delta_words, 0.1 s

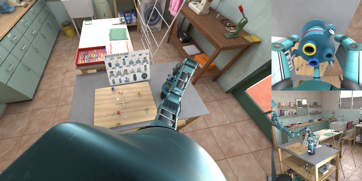R 294 620 480, 0 100 0, -19 0 -98, 112, tips 0 -64 152, 56 32 153, -56 32 153. Base. Head 34 57. Camera 866, 0 84 54, 100 0 0

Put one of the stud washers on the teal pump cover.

R up 21 open 1t500499500i500501500m500500500 B500500500
